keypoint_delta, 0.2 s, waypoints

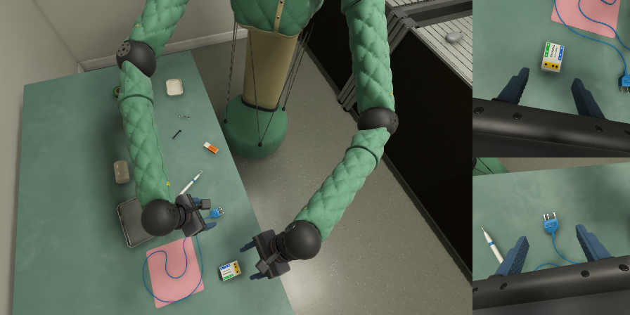R -73 745 174, 43 87 25, 51 0 -86, 75. L 63 748 31, -54 82 -21, -36 0 93, 68. Camera 830, 3 89 45, 100 -3 0

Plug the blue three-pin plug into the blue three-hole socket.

R500500500 L491523497504500489496500511
